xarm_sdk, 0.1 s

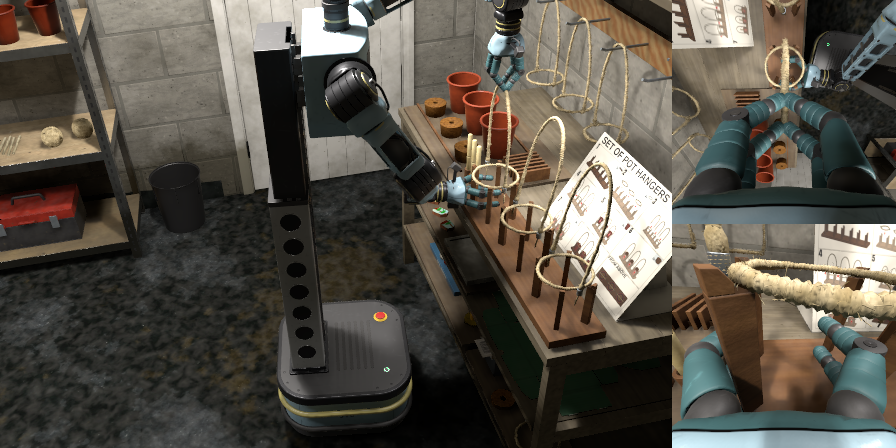R 464 15 812, 100 2 -9, 3 -100 8, 70, tips 19 -43 131, 19 43 131, -19 43 131, -19 -43 131. L 466 -9 1157, 0 0 -100, -99 -13 0, 0, tips 19 6 131, 19 -4 131, -19 -6 132, -19 5 131. Base. Camera 37 -1632 1931, -1 81 -59, 100 -3 -7
right.set_servo_cartesian([463.9, 14.6, 811.7, 135.9, -83.1, 45.4])
right.set_gripper_position(536)
right.move_thumb(18.8, -43.4, 131.4)
right.move_index(18.6, 43.1, 131.3)
right.move_middle(-18.6, 42.7, 131.1)
right.move_ring(-18.6, -43.1, 130.8)
left.set_servo_cartesian([466.4, -8.8, 1157.4, 180.0, -0.2, -82.6])
left.set_gripper_position(0)
left.move_thumb(19.0, 5.6, 131.1)
left.move_index(18.6, -4.5, 131.4)
left.move_middle(-18.6, -5.6, 131.8)
left.move_ring(-18.6, 5.4, 131.4)
base.move(0.0, 0.0, 0.0)

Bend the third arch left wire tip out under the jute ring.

right.set_servo_cartesian([464.2, 14.5, 811.9, 137.7, -83.3, 43.6])
right.set_gripper_position(525)
right.move_thumb(19.3, -42.0, 131.5)
right.move_index(18.6, 43.2, 131.2)
right.move_middle(-18.6, 42.8, 131.0)
right.move_ring(-18.6, -42.8, 130.8)
left.set_servo_cartesian([466.2, -9.0, 1151.9, 180.0, -0.1, -82.6])
left.move_thumb(18.9, -0.1, 128.7)
left.move_index(18.6, 4.9, 127.3)
left.move_middle(-18.6, 4.8, 127.7)
left.move_ring(-18.6, -4.8, 127.3)
base.move(-0.1, -0.1, 0.0)
